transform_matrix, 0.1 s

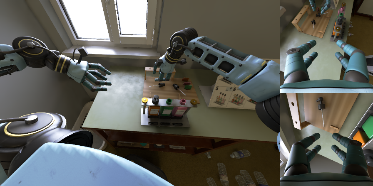R 531 122 192, 17 31 -94, -76 -57 -32, 29, tips 19 -23 131, 19 23 131, -19 22 131, -19 -23 131. L 329 301 251, 48 -60 -64, -78 -63 0, 50, tips 19 33 131, 19 -33 131, -19 -33 131, -19 33 131. Base. Camera 121 36 533, 57 28 -77, 44 -90 0
right matrix: 0.634 -0.756 0.166 0.531 -0.761 -0.571 0.307 0.122 -0.138 -0.321 -0.937 0.192; gripper: 0.029; thumb: 0.019 -0.023 0.131; index: 0.019 0.023 0.131; middle: -0.019 0.022 0.131; ring: -0.019 -0.023 0.131
left matrix: 0.403 -0.779 0.480 0.329 -0.502 -0.627 -0.596 0.301 0.765 -0.001 -0.644 0.251; gripper: 0.050; thumb: 0.019 0.033 0.131; index: 0.019 -0.033 0.131; middle: -0.019 -0.033 0.131; ring: -0.019 0.033 0.131
base: 0.000 0.000 0.000

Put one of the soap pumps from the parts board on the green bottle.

right matrix: 0.675 -0.708 0.208 0.559 -0.723 -0.578 0.379 0.129 -0.148 -0.406 -0.902 0.140; thumb: 0.019 -0.022 0.131; index: 0.019 0.022 0.131; middle: -0.019 0.023 0.131; ring: -0.019 -0.022 0.131
left matrix: 0.403 -0.780 0.480 0.329 -0.502 -0.626 -0.597 0.301 0.766 0.000 -0.643 0.251
